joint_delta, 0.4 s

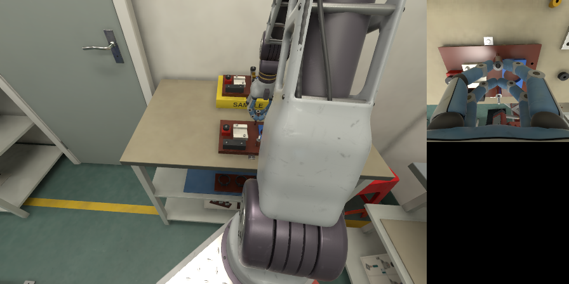R joints 47 24 120 0 35 85, 613 -344 90, 1 -1 -100, -68 -73 0, 12, tips 18 -13 146, 18 15 147, -18 5 144, -18 -8 145. Torso joints 373. Base. Camera 287 141 543, 52 -42 -74, -63 -78 0

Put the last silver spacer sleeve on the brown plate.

R500512504500484500488t500507497i500489496m500497499r500503499 B500500500
